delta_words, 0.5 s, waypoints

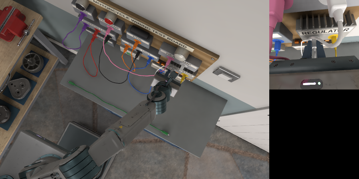R 159 1097 244, 34 69 64, 88 0 -47, 12. Base. Camera 1335, 0 99 16, 100 0 0

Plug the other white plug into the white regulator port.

R right 4 away 18 tipaway 1 ccw 1 close 12 B500500500
